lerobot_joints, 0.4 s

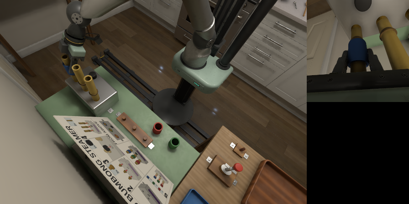R joints 18 31 -14 88 24 38 -31, 632 -289 182, 44 -11 -89, 24 97 0, 41. Torso joints 510. Camera 759 230 713, -42 -26 -87, -68 73 11
{"j1.pos": 18.2, "j2.pos": 31.0, "j3.pos": -14.3, "j4.pos": 87.9, "j5.pos": 23.7, "j6.pos": 37.7, "j7.pos": -30.9, "grip.pos": 37, "t1.pos": 510.0}

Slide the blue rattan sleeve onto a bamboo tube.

{"j1.pos": 18.3, "j2.pos": 31.1, "j3.pos": -14.2, "j4.pos": 88.0, "j5.pos": 23.7, "j6.pos": 37.5, "j7.pos": -31.0, "grip.pos": 28, "t1.pos": 509.9}
